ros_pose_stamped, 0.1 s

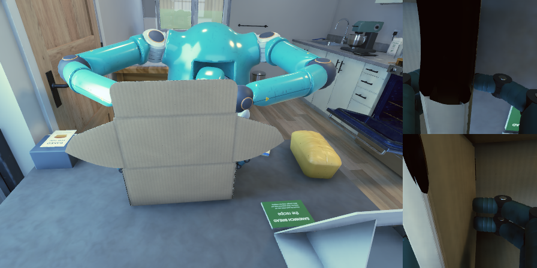R 467 -281 56, -1 -6 -100, 0 100 -6, 5, tips 0 -12 127, 12 10 129, -12 10 129. L 471 9 64, 1 -4 -100, -1 100 -4, 5, tips 0 11 128, 12 -11 131, -12 -11 131. Base. Camera 988 -137 498, -86 10 -50, 9 100 4
right_pose: {position: {x: 0.4673, y: -0.2807, z: 0.0565}, orientation: {x: 0.000, y: -0.999, z: 0.032, w: 0.003}}
right_gripper: {position: 0.0051}
right_thumb: {thumb_x: 0.0000, thumb_y: -0.0123, thumb_z: 0.1271}
right_index: {index_x: 0.0115, index_y: 0.0098, index_z: 0.1287}
right_middle: {middle_x: -0.0115, middle_y: 0.0098, middle_z: 0.1288}
left_pose: {position: {x: 0.4706, y: 0.0087, z: 0.0640}, orientation: {x: -0.003, y: 1.000, z: -0.022, w: 0.003}}
left_gripper: {position: 0.0045}
left_thumb: {thumb_x: 0.0000, thumb_y: 0.0108, thumb_z: 0.1283}
left_index: {index_x: 0.0115, index_y: -0.0108, index_z: 0.1305}
left_middle: {middle_x: -0.0115, middle_y: -0.0109, middle_z: 0.1306}
base: {forward: 0.0000, left: 0.0000, turn_left: 0.000}

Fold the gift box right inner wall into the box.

right_pose: {position: {x: 0.4664, y: -0.2808, z: 0.0535}, orientation: {x: 0.000, y: -0.999, z: 0.036, w: 0.005}}
right_gripper: {position: 0.0000}
right_thumb: {thumb_x: 0.0000, thumb_y: -0.0043, thumb_z: 0.1221}
right_index: {index_x: 0.0115, index_y: 0.0022, index_z: 0.1246}
right_middle: {middle_x: -0.0115, middle_y: 0.0018, middle_z: 0.1247}
left_pose: {position: {x: 0.4708, y: 0.0068, z: 0.0641}, orientation: {x: -0.004, y: 1.000, z: -0.025, w: 0.003}}
left_gripper: {position: 0.0000}
left_thumb: {thumb_x: 0.0000, thumb_y: -0.0003, thumb_z: 0.1209}
left_index: {index_x: 0.0115, index_y: -0.0010, index_z: 0.1252}
left_middle: {middle_x: -0.0115, middle_y: -0.0001, middle_z: 0.1239}
base: {forward: 0.0000, left: 0.0002, turn_left: 0.000}
